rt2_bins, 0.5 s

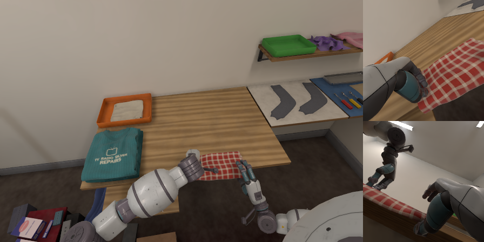R 634 -115 791, 98 18 -9, 8 2 100, 84, tips 21 5 153, 30 110 155, 6 110 154. L 687 106 801, 6 -1 -100, -99 11 -6, 3, tips 22 -48 152, 30 -70 153, 6 -71 154. Base. Camera 180 196 1660, 71 -6 -71, -15 -99 -6

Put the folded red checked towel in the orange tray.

0 119 129 142 128 128 128 74 128 128 128 128 128 128 128 128 128 128 128 128 128 128 128 240 128 129 129 128 127 129 128 128 128 128 128 128
